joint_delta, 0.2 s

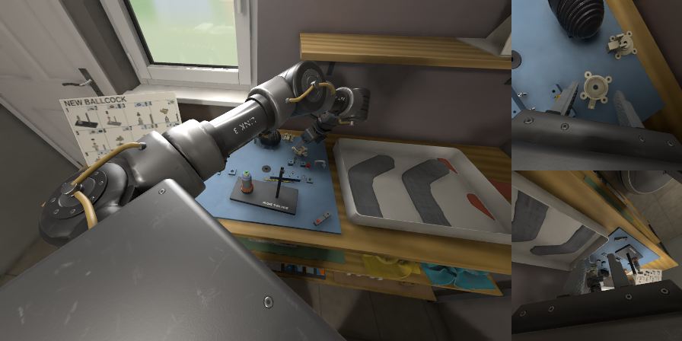R joints 117 50 -104 100 -61 35 69, 540 -245 1098, 6 55 -83, -99 11 0, 38. L joints 99 -2 -143 44 -72 23 36, 689 270 901, 8 42 -90, 98 -19 0, 61. Torso joints 708. Base. Head 41 50. Camera 108 49 1400, 49 42 -76, 65 -76 0

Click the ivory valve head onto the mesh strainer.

R501500500500499501500500 L474510528469489468468500 B500500500 E500500
